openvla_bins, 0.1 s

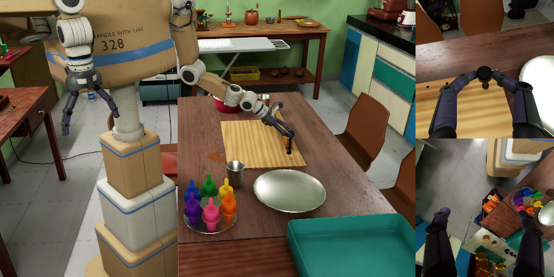R -313 -47 980, 2 88 48, 74 -33 59, 126, tips 0 -74 146, 0 74 147. L 359 -22 1587, 79 58 20, -12 47 -87, 23, tips 0 20 145, 0 -20 146. Base. Camera 882, -2 -88 -48

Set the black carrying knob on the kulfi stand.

128 128 128 128 128 128 255 128 128 128 128 128 128 120 129 117 129 140 134 17 128 128 128 128 128 128 128 128 128
